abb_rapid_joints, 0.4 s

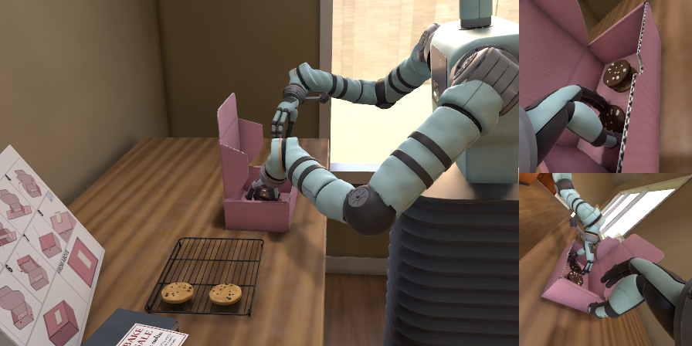R joints 26 51 -14 110 110 -70 -19, 466 -179 945, 14 34 -93, 35 86 37, 40, tips 13 13 105, 18 65 106, 3 66 105. L joints 45 31 -48 98 59 -73 38, 494 40 816, 0 0 -100, -74 68 0, 52, tips 13 -7 105, 18 -71 105, 4 -73 105. Torso joints 255. Base. Camera 327 1194 1378, 14 -92 -37, -99 -14 -3
T_ROB_R: MoveAbsJ [26.3,50.8,-14.1,109.8,110.3,-70.2,-18.9], vmax, fine, tool0;
T_ROB_R: g_MoveTo 39.8;
T_ROB_R: Set_thumb [13.0,13.3,104.7];
T_ROB_R: Set_index [18.0,65.3,105.6];
T_ROB_R: Set_middle [3.4,66.0,105.4];
T_ROB_L: MoveAbsJ [44.5,31.1,-48.3,97.6,58.5,-72.7,37.9], vmax, fine, tool0;
T_ROB_L: g_MoveTo 51.8;
T_ROB_L: Set_thumb [13.3,-7.3,104.7];
T_ROB_L: Set_index [17.8,-71.0,105.3];
T_ROB_L: Set_middle [3.6,-72.6,105.3];
Set_torso [255.1];
Set_base [0.0,0.0,0.0];

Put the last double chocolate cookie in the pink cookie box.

T_ROB_R: g_MoveTo 40.1;
T_ROB_R: Set_thumb [12.3,12.9,104.2];
T_ROB_R: Set_index [17.8,65.7,105.8];
T_ROB_R: Set_middle [3.4,65.9,105.4];
T_ROB_L: g_MoveTo 57.7;
T_ROB_L: Set_thumb [13.2,-3.6,104.7];
T_ROB_L: Set_index [17.9,-73.3,105.3];
T_ROB_L: Set_middle [3.5,-76.2,105.4];
Set_base [0.0,0.1,0.0];
